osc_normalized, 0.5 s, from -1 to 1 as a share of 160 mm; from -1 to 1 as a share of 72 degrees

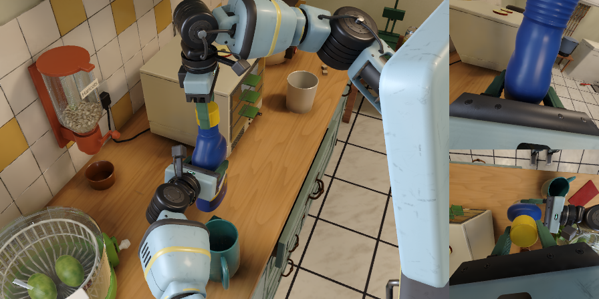R 530 -263 1210, -8 1 -100, -19 98 2, 48. L 529 -262 1069, -5 -95 -31, -100 5 1, 64. Camera 263 362 1784, 24 -66 -71, -94 -34 -1

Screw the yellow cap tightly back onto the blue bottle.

[-0.001, 0.003, -0.035, -0.001, -0.049, -0.001, 0.20, 0.000, 0.000, 0.000, 0.000, 0.000, 0.000, -0.13]
